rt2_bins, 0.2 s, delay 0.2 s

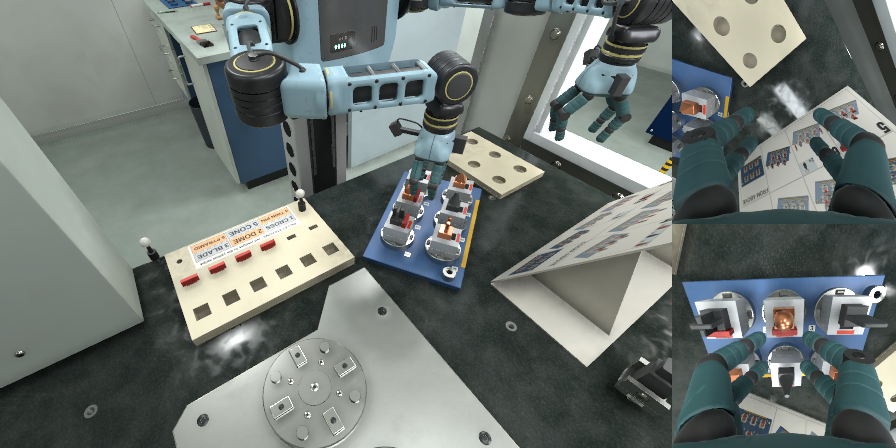R 475 -74 111, 0 1 -100, -50 87 1, 37, tips 19 -26 131, 19 27 131, -19 26 131, -19 -26 131. L 601 201 200, 0 0 -100, 66 75 0, 60, tips 19 38 131, 19 -38 131, -19 -38 131, -19 38 131. Base. Camera 819 -531 548, -59 39 -71, 57 82 -2

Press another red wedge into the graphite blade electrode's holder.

0 115 84 123 127 128 109 171 128 128 128 128 128 128 128 128 128 128 128 128 128 128 128 128 128 128 119 128 128 128 128 128 128 128 128 128 128 128 128 128 128 128
